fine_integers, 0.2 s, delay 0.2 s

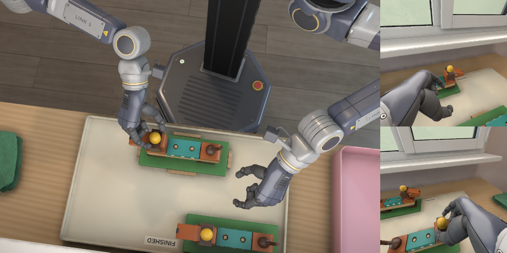R 448 -57 179, 19 58 -79, 95 -32 0, 25, tips 15 19 124, 15 74 125, 6 44 74, -10 42 64, -22 39 59. L 504 180 190, 12 -58 -81, -98 -21 0, 30, tips 15 -16 124, 15 -79 126, 7 -43 74, -10 -40 66, -21 -39 60. Base. Camera 645 103 1053, -27 -9 -96, -33 94 0
44827,-5663,17942,-21589,-15554,-7310,2486,1504,1913,12437,1496,7441,12526,591,4359,7369,-975,4156,6440,-2172,3884,5916,50354,17965,19018,20709,-16784,6713,3039,1490,-1557,12394,1523,-7867,12563,653,-4326,7375,-973,-4032,6620,-2101,-3873,5981,0,0,0

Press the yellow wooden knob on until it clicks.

44936,-5622,18662,-21985,-15883,-6837,2495,1523,1860,12439,1486,7401,12521,582,4394,7327,-973,4039,6582,-2153,3888,5954,50337,17954,19029,20712,-16786,6712,3066,1476,-1570,12394,1550,-7825,12485,654,-4323,7381,-977,-4042,6594,-2072,-3865,5981,-6,3,-1
